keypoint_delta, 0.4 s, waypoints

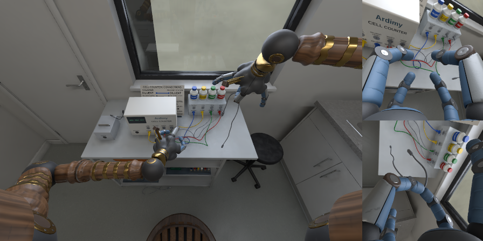R 259 427 516, 0 90 43, 47 -38 80, 0, tips 0 -9 164, 116 0 177, 0 5 165, -116 0 177. L -39 662 441, 23 48 85, 40 -84 37, 57, tips 0 38 178, 38 0 179, 0 -38 179, -38 0 179. Base. Head 0 50. Camera 1756, 0 77 64, 100 0 0

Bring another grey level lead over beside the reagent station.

R529537543497511467503513476t500509493i500500500m500486489r500500500 L499501501499504499503497502t500500500i500500500m500500500r500500500 B500500500
